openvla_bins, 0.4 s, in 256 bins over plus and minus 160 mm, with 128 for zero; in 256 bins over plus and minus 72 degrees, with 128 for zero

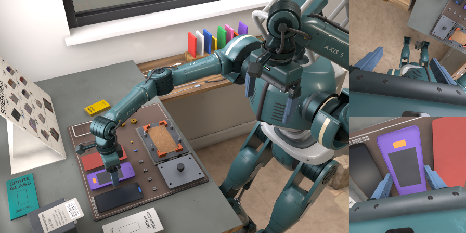R -213 195 1198, 2 77 64, -39 -58 71, 73. L 216 -28 815, 2 77 64, -56 -52 65, 110. Base. Camera 936, -2 -77 -64

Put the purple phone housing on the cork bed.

144 91 120 129 150 146 158 128 128 128 128 128 128 255 128 128 128
